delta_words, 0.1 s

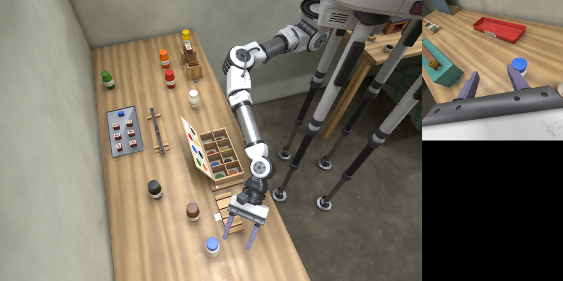R 72 838 223, -34 54 -77, -91 3 42, 62. Base. Camera 1755, 0 82 57, 100 0 0

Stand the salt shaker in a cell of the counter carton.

R left 3 down 1 away 1
